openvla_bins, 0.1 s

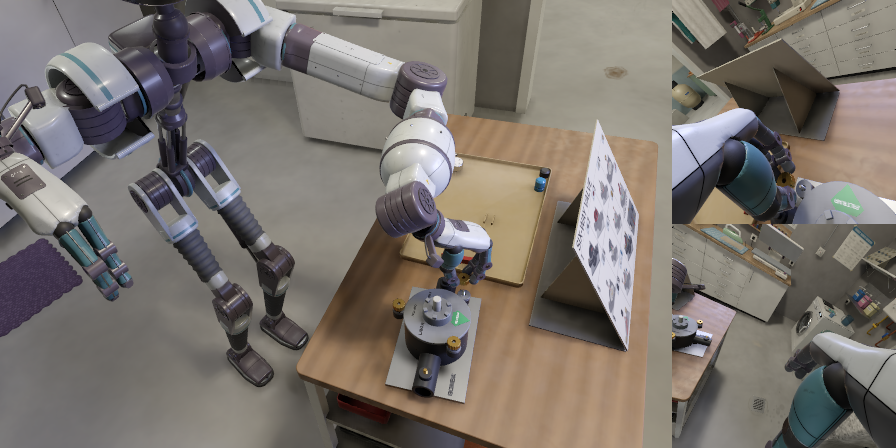R -346 49 733, 12 71 69, 76 38 -52, 119, tips 21 -14 152, 30 130 154, 6 130 155. L 262 106 1070, 11 71 69, -92 34 -20, 16, tips 21 -38 153, 34 -74 154, 9 -74 154. Base. Camera 1795, -12 -71 -69

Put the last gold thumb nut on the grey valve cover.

128 128 128 128 128 128 255 128 128 128 128 128 128 128 128 128 128 129 127 128 127 127 4 128 128 128 128 128 128 128 128 128 128 128 128
